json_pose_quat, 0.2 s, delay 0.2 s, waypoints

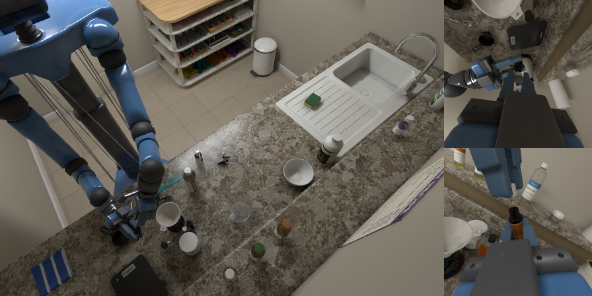R 731 -87 273, 97 21 -7, 21 -78 59, 23. L 714 -40 339, 15 -57 -81, 95 -14 28, 20. Base. Camera 1103 79 1215, -43 28 -86, 61 79 -4
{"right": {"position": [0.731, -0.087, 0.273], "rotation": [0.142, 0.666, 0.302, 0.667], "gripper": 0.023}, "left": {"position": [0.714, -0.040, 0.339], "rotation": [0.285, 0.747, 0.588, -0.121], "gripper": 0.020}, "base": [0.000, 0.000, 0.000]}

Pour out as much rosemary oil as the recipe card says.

{"right": {"position": [0.730, -0.087, 0.273], "rotation": [0.143, 0.666, 0.302, 0.667], "gripper": 0.017}, "left": {"position": [0.714, -0.039, 0.344], "rotation": [0.309, 0.903, 0.297, -0.017], "gripper": 0.014}}
